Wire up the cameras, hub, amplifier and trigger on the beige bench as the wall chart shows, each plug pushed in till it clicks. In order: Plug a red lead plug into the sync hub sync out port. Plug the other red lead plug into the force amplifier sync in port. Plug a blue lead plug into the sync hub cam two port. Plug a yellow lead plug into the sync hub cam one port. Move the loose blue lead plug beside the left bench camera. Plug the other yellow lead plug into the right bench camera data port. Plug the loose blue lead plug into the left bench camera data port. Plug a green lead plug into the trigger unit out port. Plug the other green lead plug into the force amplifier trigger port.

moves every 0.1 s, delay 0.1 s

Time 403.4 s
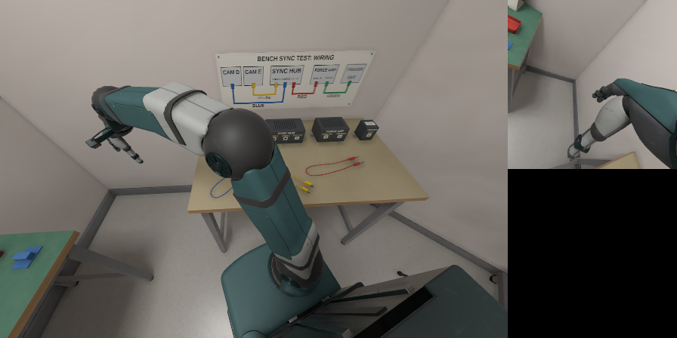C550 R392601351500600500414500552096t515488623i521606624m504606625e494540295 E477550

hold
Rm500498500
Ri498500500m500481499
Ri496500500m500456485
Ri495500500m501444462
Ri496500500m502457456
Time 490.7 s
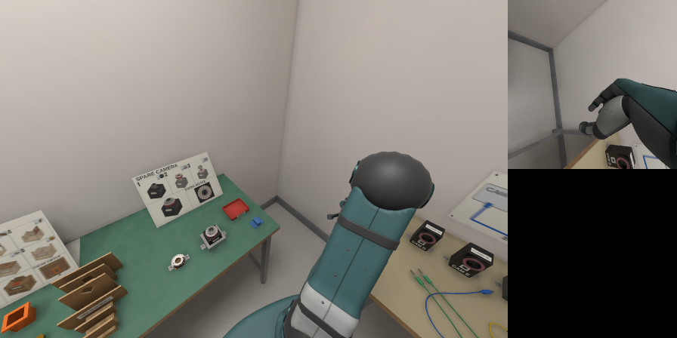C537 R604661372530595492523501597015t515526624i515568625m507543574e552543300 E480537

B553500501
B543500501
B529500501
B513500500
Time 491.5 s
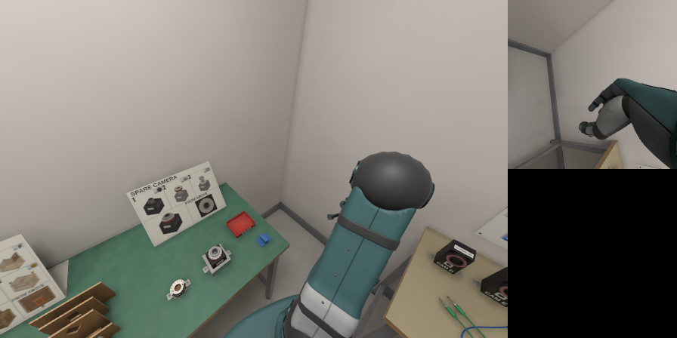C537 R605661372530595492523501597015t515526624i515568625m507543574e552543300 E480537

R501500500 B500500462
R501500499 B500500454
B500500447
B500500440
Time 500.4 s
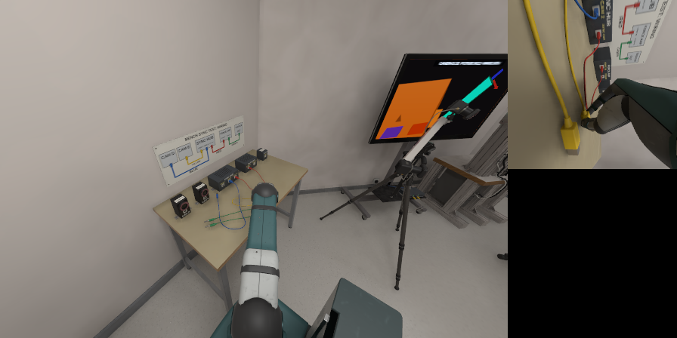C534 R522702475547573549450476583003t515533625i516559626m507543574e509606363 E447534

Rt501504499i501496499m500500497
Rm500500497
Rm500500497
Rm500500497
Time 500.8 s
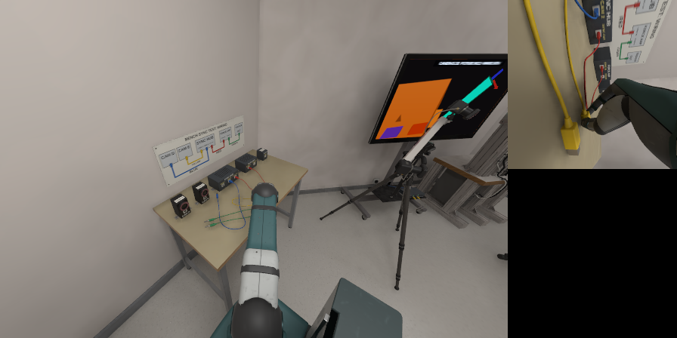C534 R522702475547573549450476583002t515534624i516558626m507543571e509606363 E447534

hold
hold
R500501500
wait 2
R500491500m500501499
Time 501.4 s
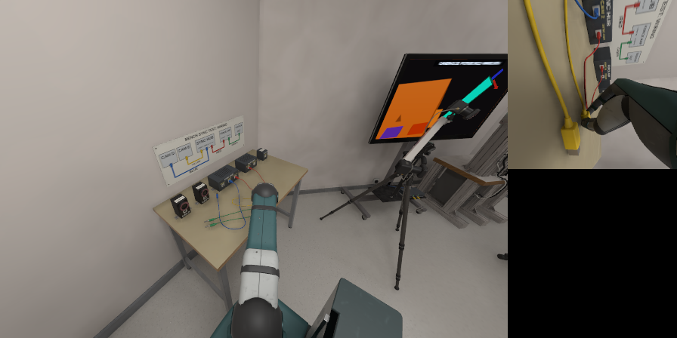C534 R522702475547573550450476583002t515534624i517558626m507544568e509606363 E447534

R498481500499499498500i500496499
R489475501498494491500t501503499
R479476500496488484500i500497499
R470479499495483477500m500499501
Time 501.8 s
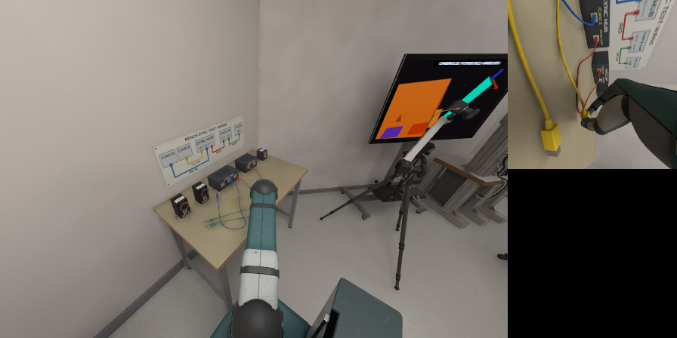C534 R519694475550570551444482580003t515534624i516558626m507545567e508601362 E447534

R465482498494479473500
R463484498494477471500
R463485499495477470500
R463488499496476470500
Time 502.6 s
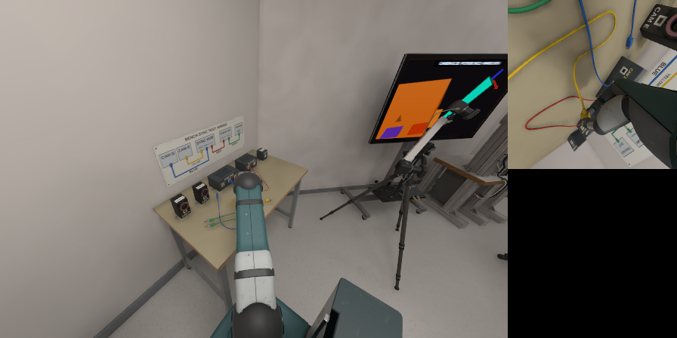C534 R490682475550532581419551530002t515534624i516558625m507544567e494590359 E447534

R466507498498475472500m500500497
R466512498499474473500t500508498i501493498
R466515499500474473500m500501498
R466518499500474473500
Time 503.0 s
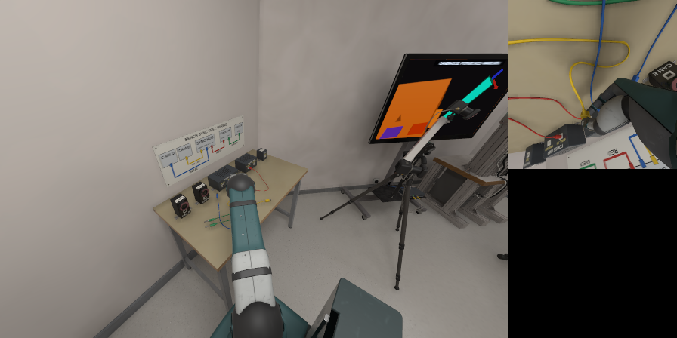C534 R475685474527517595440580502002t515534624i516558625m507544564e488593359 E447534

R466518499500474474500
R469518499501475476500
R472516500501477479500
R479512500501483484500
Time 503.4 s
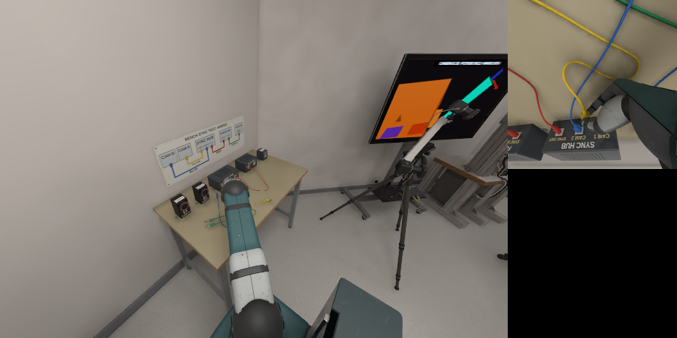C534 R461693474496512599475596488002t515534624i516558625m507545563e483600360 E447534

R486508499500488489500
R493504499500494494500t501506498i501494498
R497501500t500504499i500497499m500499501
Rt500503499m500499503
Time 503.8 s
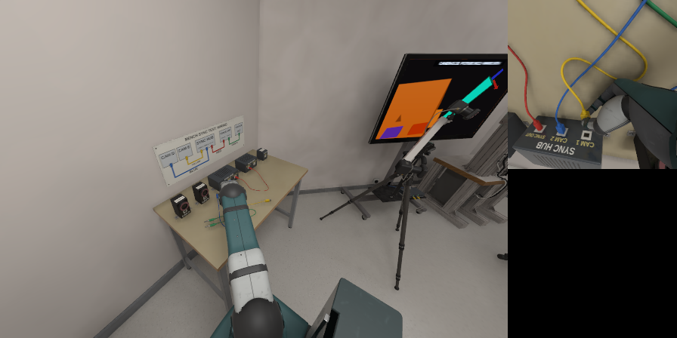C534 R455696474483513598491599486002t515534624i516558625m507545563e480604360 E447534

R500500500500500500500
Rm499500503
hold
hold
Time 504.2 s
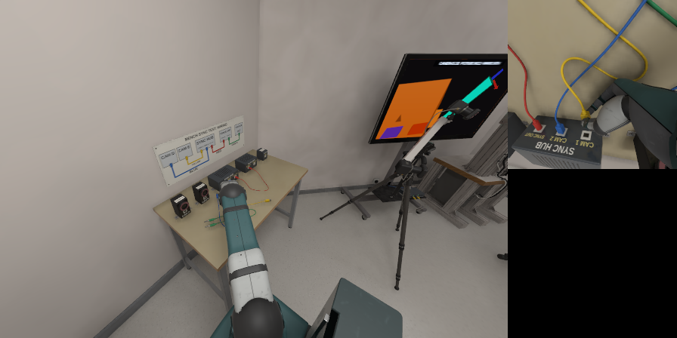C534 R455696474483513598491599486002t515534624i516558625m507544566e480604360 E447534

R497500507
R494500514500499500500
R492501516500499499500
R492501514
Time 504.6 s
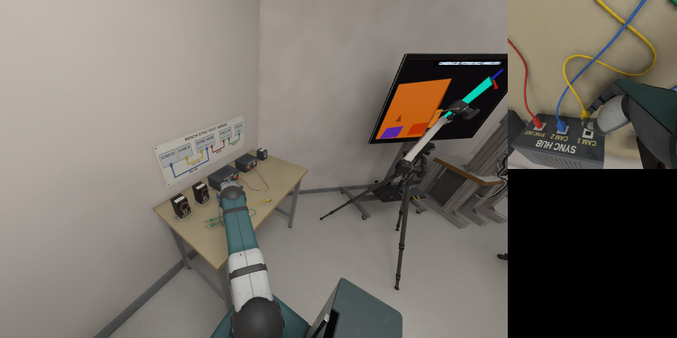C534 R454696477483513598491599486003t515534624i516558625m506544567e480607361 E447534

R492501510500499500500
R492500507
R494500503501499500500
R498500501
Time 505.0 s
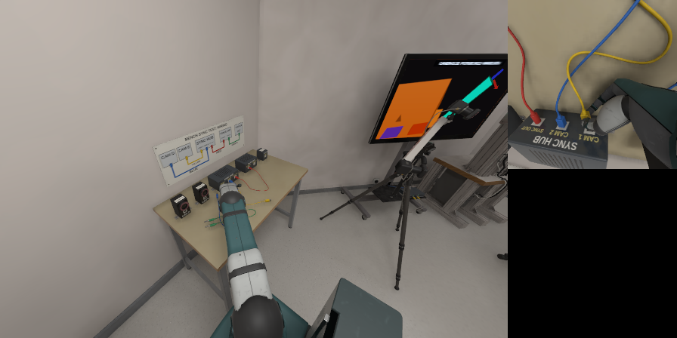C534 R450696481482513597492599485003t515534624i516558625m506544567e479614361 E447534

hold
hold
hold
R497500501
R495500501501499500500t500505499i501495499
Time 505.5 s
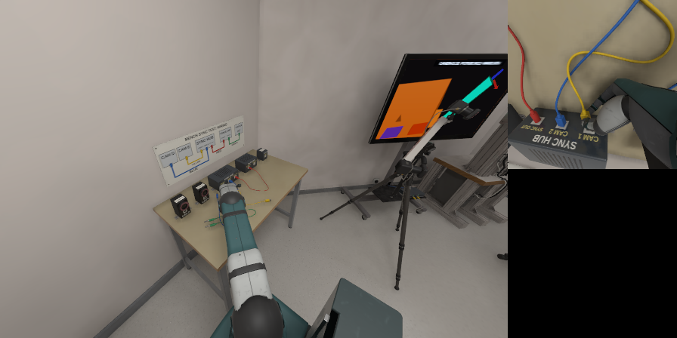C534 R450696482481512597492599486003t515534624i516558625m506544567e479615362 E447534

R495500502
R496500502
R496500502
R496500501
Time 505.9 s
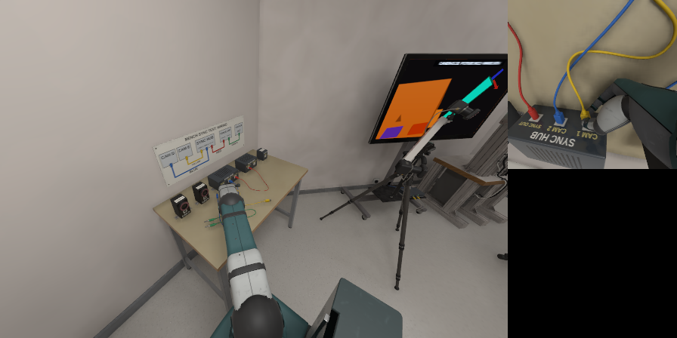C534 R448696482480511597492599487002t515534624i516558626m506544567e478616361 E447534

R497499500501500500500
R497499498
R497500498t500506499i501494498m500500499
R498500500500500500500t500505499
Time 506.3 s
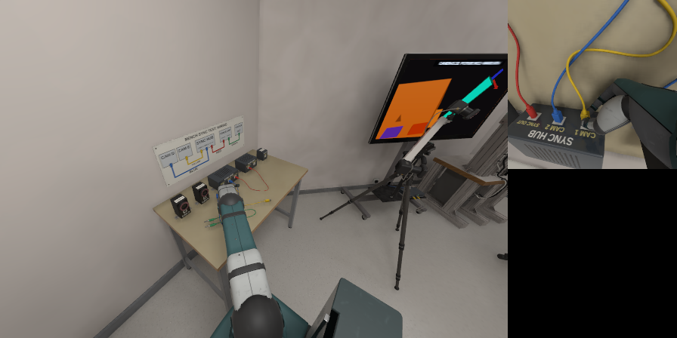C534 R447696482480511597492599487002t515534624i516558626m506544567e477616361 E447534

Rt500506498
Rt500508497i501493497m500500498
Rt500511496i501490496
R499500501t501516495i502485494
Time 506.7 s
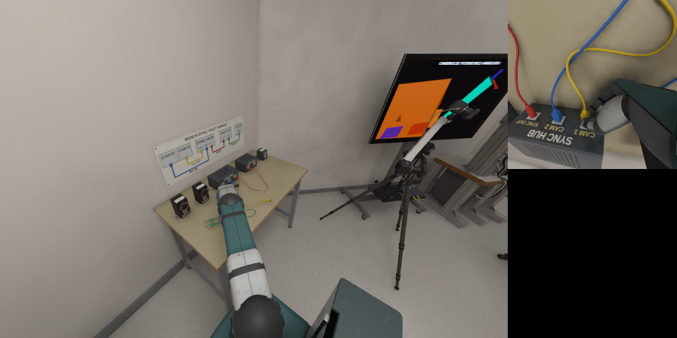C534 R446696482480511597492599487002t515534624i516557625m506544565e477616361 E447534

R498500502i502486495m500500498
R496501502t501517494i503484494
R495502501500499500500t501517494i503483493
R494501500t500517494
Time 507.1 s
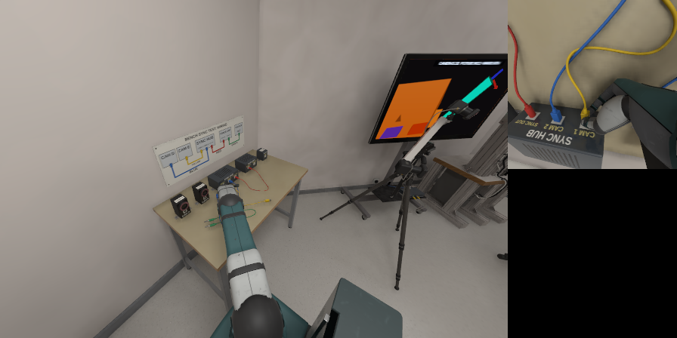C534 R445696482480511597492599487001t516535624i517557625m506545563e477617362 E447534

R494499500m500501499
R495497501
R497497502
R498497503
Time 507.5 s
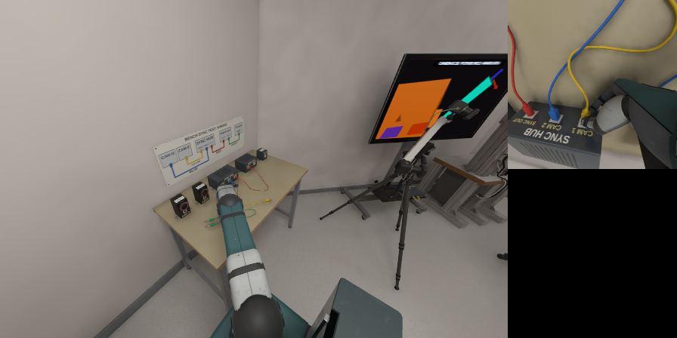C534 R444696482479511597492599487001t516535624i516557625m506545563e477617361 E447534

R498498504
R498499503
R498500502
hold
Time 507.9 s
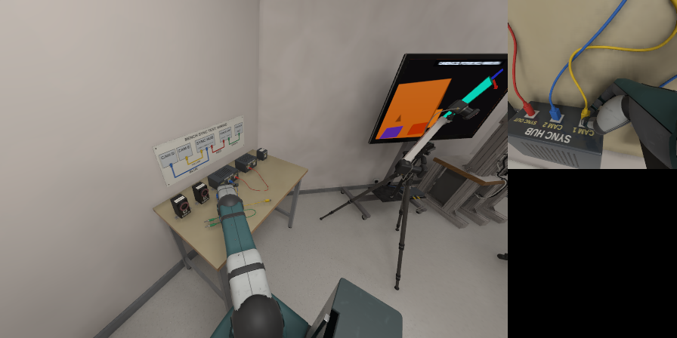C534 R445696483479511597492599487001t516535624i516557625m506545562e477618361 E447534

hold
hold
R498499503t501525490i505475488m500499501
R497499504t502531485i506469483
R496499505t502532485
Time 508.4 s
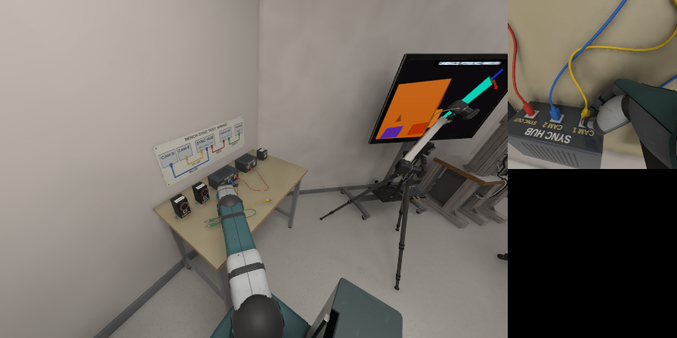C534 R445696483479511597492599487001t516535624i516557625m506545563e477618361 E447534

R494498506
R494498506m500501499
R492498506500499500500
R493499504
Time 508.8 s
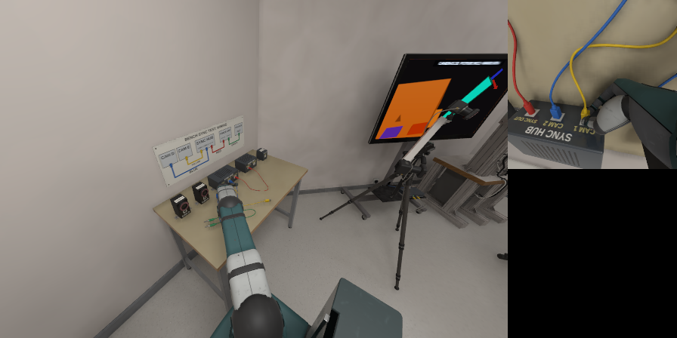C534 R444696484479511597492599487000t516536624i517557625m506545563e476620362 E447534

R494499502t503532484
R493498503
R494497504
R495496505
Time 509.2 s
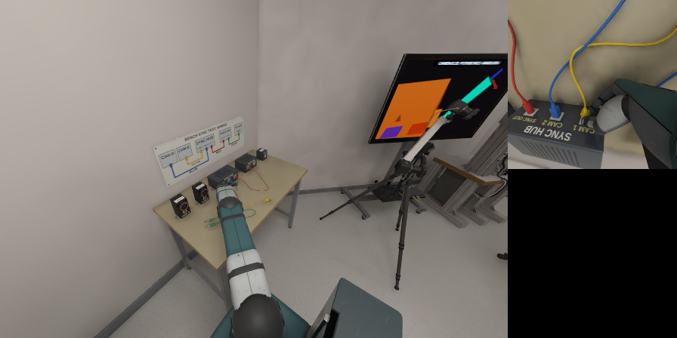C534 R443696484479512597492599487000t517536624i517557625m506546562e476621361 E447534

R496497506
R496498507
R496500507
R495501506
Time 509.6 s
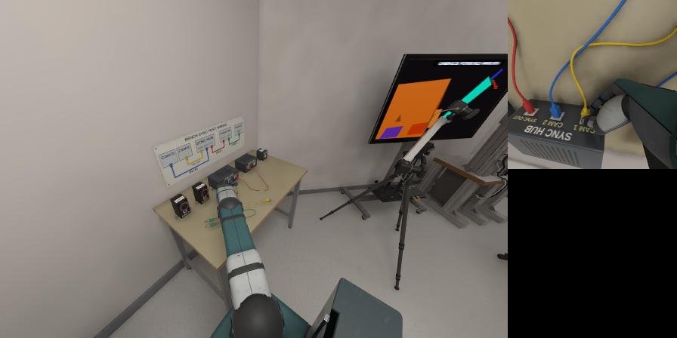C534 R443696485479512597492599486000t517537623i517558625m506546562e476622362 E447534

R494501505
hold
R495499505
hold
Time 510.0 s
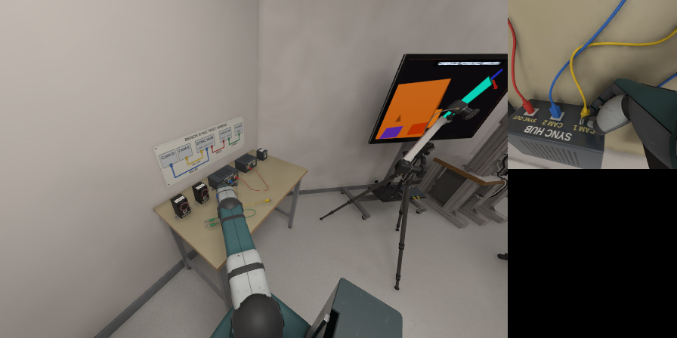C534 R443696485479511597492599487000t517536623i517557625m506546562e476622362 E447534

R495499505
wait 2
R497500503
R499500500
R500501499500500500500
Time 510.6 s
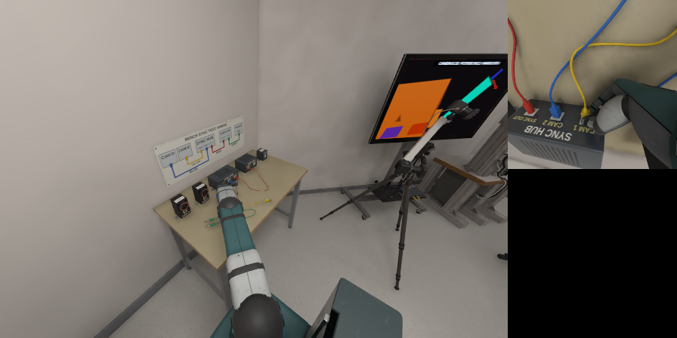C534 R444696484479511597492599487000t516536623i517557625m506546562e476621362 E447534

R501500499
R501500500
hold
hold
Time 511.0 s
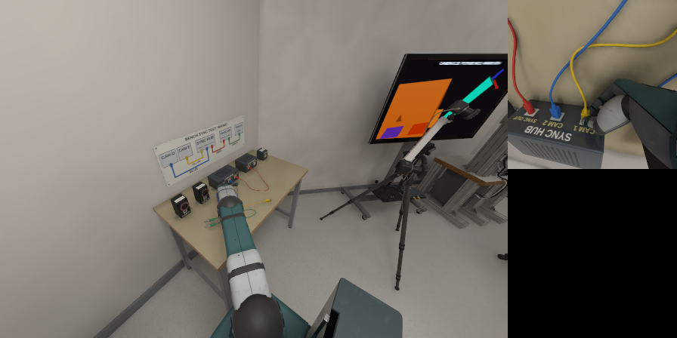C534 R444696484479511597492599487000t516536623i517557625m506546562e477620361 E447534

Rt502522491i503478490
R501500500t501508498i501492498
Rt500499500i500501500
Rt500497500i499503500
Rt500496499i499505499
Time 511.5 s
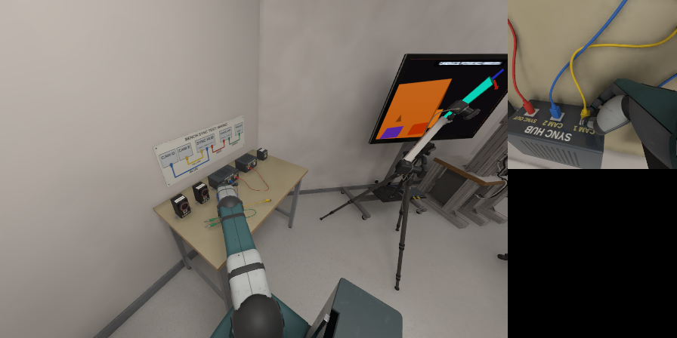C534 R444696484479511597492599487002t516535624i517558626m506546562e477620361 E447534

Rt500494500i499506500m500498504
Ri499504500m500497505
Rt500497501m500499505
R499500499i499500500m500500503
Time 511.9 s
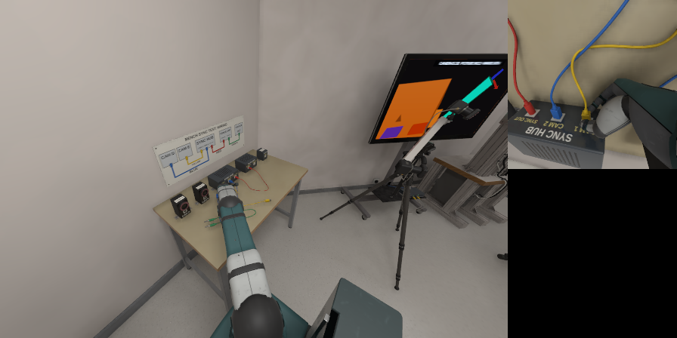C534 R445696484479511597492599487010t515529624i516564625m506544565e477620361 E447534

Ri499500500m500500502
Rm500502504
R499500500m500501504
Rm500501504
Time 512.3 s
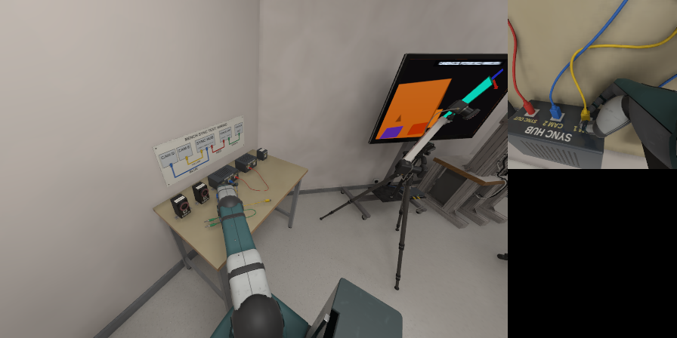C534 R444696484479511597492599487011t515528624i515565625m506543569e477619361 E447534

hold
Rm500500502
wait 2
R501500500m500499501
hold
R502500500
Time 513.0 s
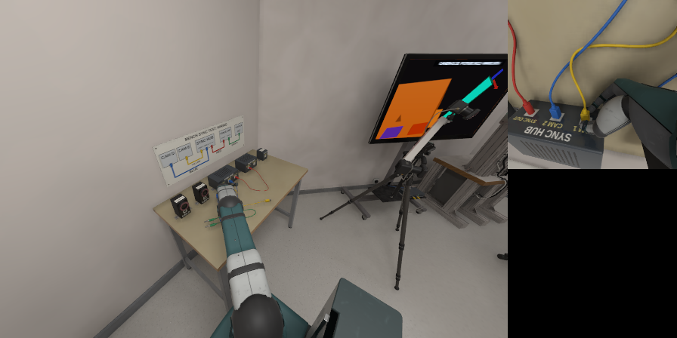C534 R444696484479511597492599487011t515528624i515565625m506544574e477620361 E447534

hold
hold
hold
R503498491t500498500i500503500
R506496480
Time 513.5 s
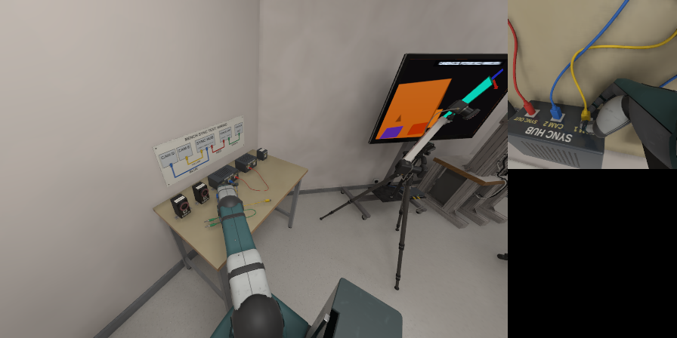C534 R445696484479511597492599487011t515528624i515565625m506543574e477619361 E447534

R507489473500502503500t500498500
R505481472498506507500
R501465477496512513500
R498449482495517520500
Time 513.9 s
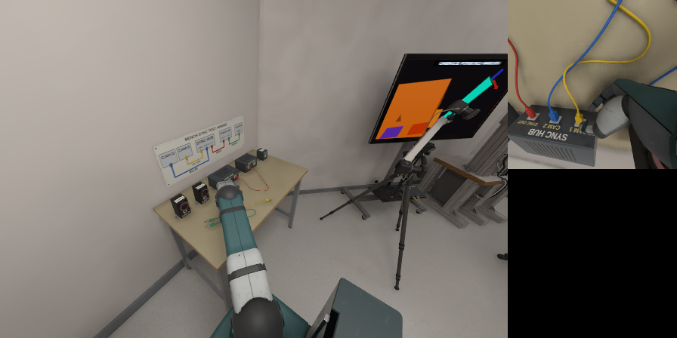C534 R447692474482511598487598487014t515526624i515568625m506543574e477603359 E447534

R495438485494521524500
R494436485493523527500
R493442485492524528500
R493452485492525529500
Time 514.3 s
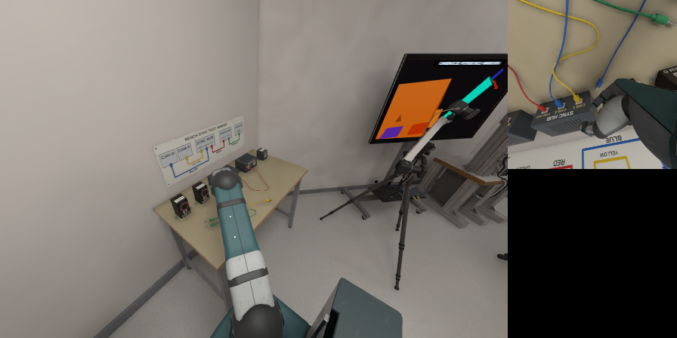C534 R447669467505517598453587487014t515526624i515568625m506543574e478582351 E447534

R492470486492525530500
R492488487491525530500
R491510489491524530500
R490527490491524530500
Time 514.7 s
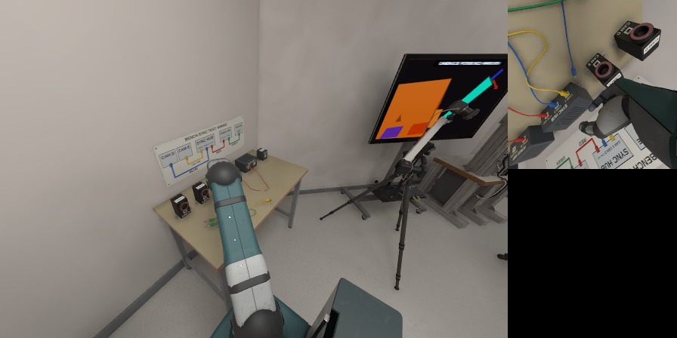C534 R445656460528537589419559501014t515526624i515568625m506543574e478571345 E447534

R489545490491524530500
R489555491491523529500
R491557491492521526500
R492549492493518523500
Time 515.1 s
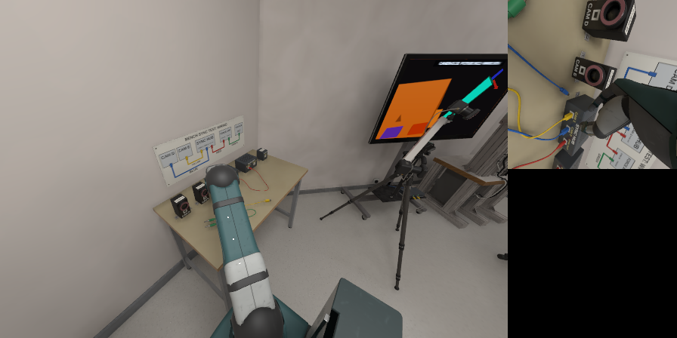C534 R442670456535558573407527524014t515526624i515568625m506543574e475578348 E447534

R493536494495514518500
R495525496496510512500
R497513497498505506500
hold
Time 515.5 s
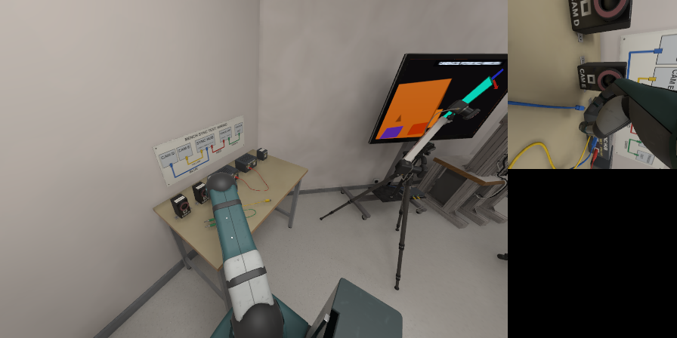C534 R439689453531575558411503545014t515526624i515568625m506543574e473587352 E447534

R499500499
hold
hold
hold
hold
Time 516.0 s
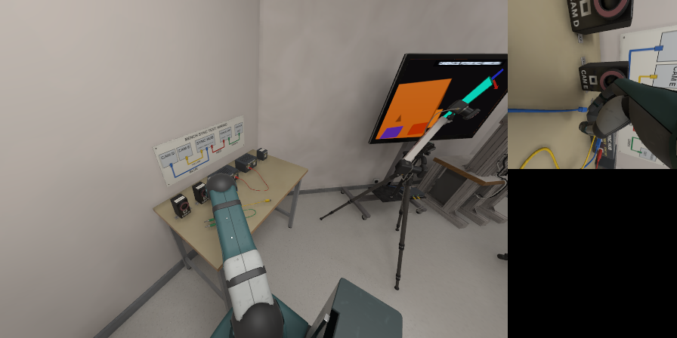C534 R439692452530577557412500547014t515526624i515568625m506543574e473588352 E447534

hold
R499500500
hold
R499500500500500500500
R500500500
hold
R500501500
R500505501502497497500
R499511503504494494500
R498516505505492492500
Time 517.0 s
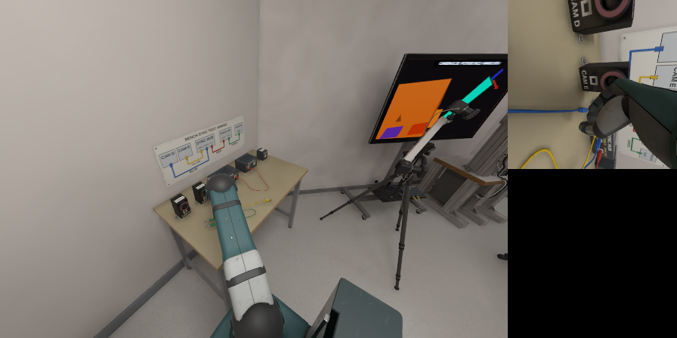C534 R438692452530576558411501546014t515526624i515568625m506543574e473588353 E447534

R498517505506492492500
R498516504505494494500
R497514503503496496500
R497512503
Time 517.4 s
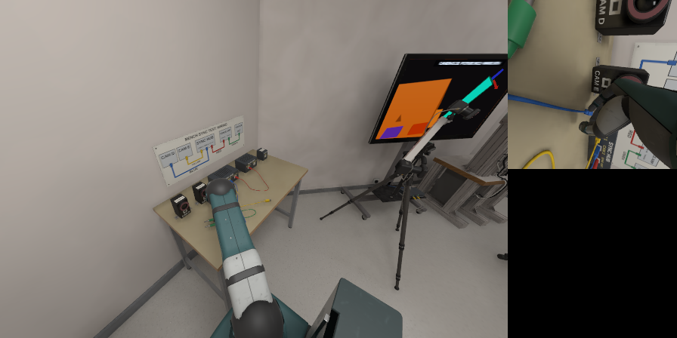C534 R438699455532568566407508537014t515526624i515568625m506543574e472595355 E447534

R497511502
R498507501
hold
hold
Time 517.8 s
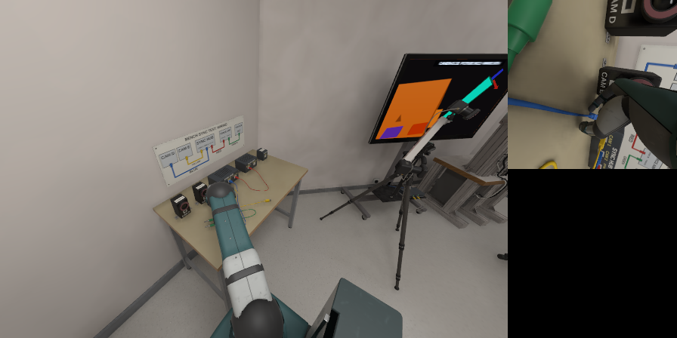C534 R437702456532566568407509535014t515526624i515567625m506543574e471599356 E447534

Rt500506500i500497501
hold
R500502499i501496500
Rt500505500i501493500
